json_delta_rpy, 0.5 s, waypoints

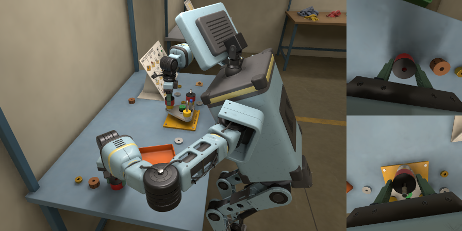R 462 -88 122, 0 0 -100, 30 -95 0, 62. L 459 440 24, 1 0 -100, 97 23 1, 54. Base. Camera -20 932 774, 34 -76 -56, -91 -41 -1

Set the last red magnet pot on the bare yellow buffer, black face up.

{"right": {"position": {"x": -0.6, "y": -1.8, "z": 39.2}, "rotation": {"roll": -0.1, "pitch": 0.0, "yaw": 0.2}, "grip": 0.59}, "left": {"position": {"x": -3.2, "y": -14.6, "z": 37.4}, "grip": 0.38}, "base": {"forward": 0.1, "left": -0.2, "turn_left": 0.0}}
